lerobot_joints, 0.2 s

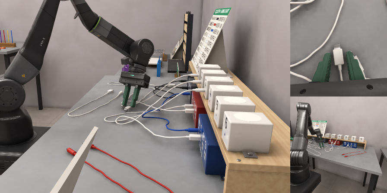R joints -29 37 87 -17 79 149, 491 93 25, -18 -42 -89, -91 41 -1, 27. Torso joints 299. Base. Camera 642 -938 362, -8 96 -28, 100 9 1
{"j1.pos": -28.6, "j2.pos": 37.4, "j3.pos": 86.6, "j4.pos": -16.6, "j5.pos": 78.5, "j6.pos": 149.4, "grip.pos": 25, "t1.pos": 299.1, "forward.pos": 0.0, "left.pos": 0.0, "turn_left.pos": 0.0}

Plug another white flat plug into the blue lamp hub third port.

{"j1.pos": -28.6, "j2.pos": 38.0, "j3.pos": 87.0, "j4.pos": -16.7, "j5.pos": 77.5, "j6.pos": 149.7, "grip.pos": 25, "t1.pos": 299.1, "forward.pos": 0.0, "left.pos": 0.0, "turn_left.pos": 0.0}
